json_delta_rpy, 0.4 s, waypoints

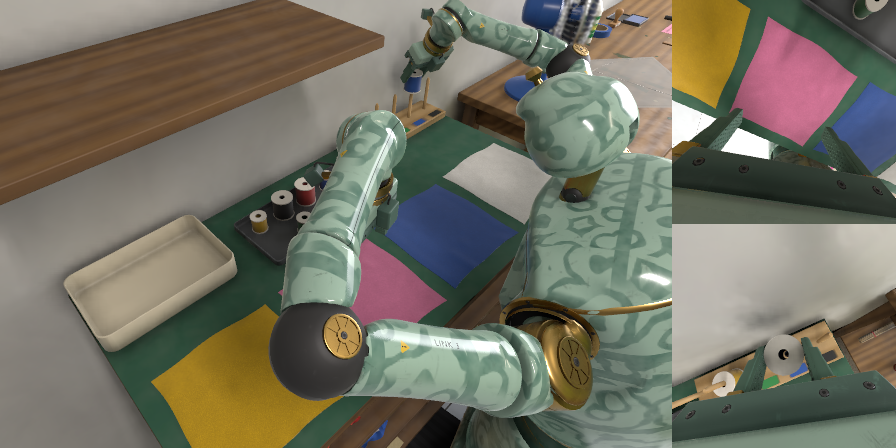R 656 -469 949, 48 -25 -84, -46 -89 1, 47. L 453 165 949, 0 0 -100, 0 -100 0, 110. Base. Camera 229 608 1480, 38 -61 -69, -85 -53 0

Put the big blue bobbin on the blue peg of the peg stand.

{"right": {"position": {"x": -0.3, "y": 0.3, "z": -11.6}, "grip": 0.40}, "left": {"position": {"x": -0.1, "y": 0.1, "z": 0.0}}}
